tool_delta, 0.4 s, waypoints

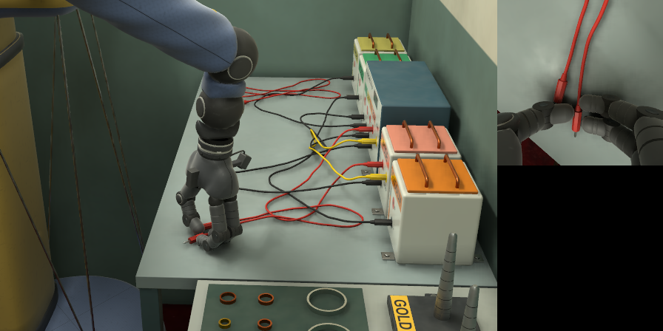R -81 679 1129, -13 99 5, 63 12 -77, 7, tips 0 -19 159, 15 8 159, -15 13 160. Base. Camera 682, 0 43 90, 100 0 0

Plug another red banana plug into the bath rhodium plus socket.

R499499502500499500493t500522488i500487492m500483491 B500500500
